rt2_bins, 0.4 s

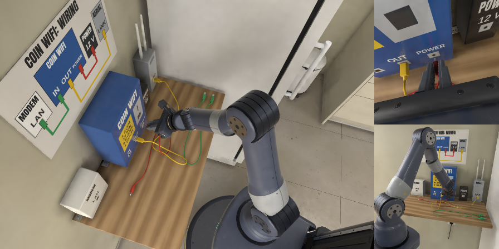R 600 -83 59, 72 20 -66, 27 -96 1, 11. Camera 232 288 988, 23 -43 -87, -84 -53 4

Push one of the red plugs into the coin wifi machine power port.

0 132 130 128 128 131 128 242
